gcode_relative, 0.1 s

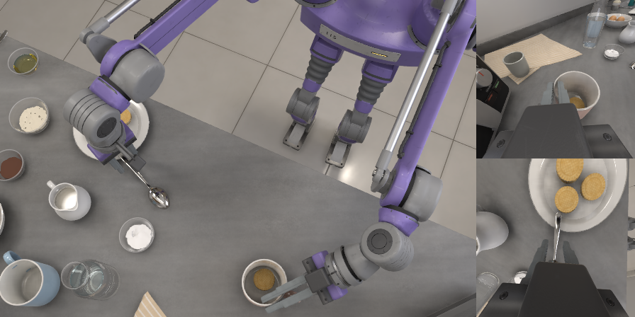R 643 -343 46, 0 -1 -100, -93 38 0, 30. L 776 54 88, 66 -56 -50, -64 -76 1, 9. Camera 818 24 951, -30 -16 -94, -43 90 -2

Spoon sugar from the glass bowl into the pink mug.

T1 G91 G1 X-0.1 Y-0.1 Z-3.0
T2 G91 G1 X0.0 Y0.0 Z0.0 A0.0 B0.0 C0.0 S0.0
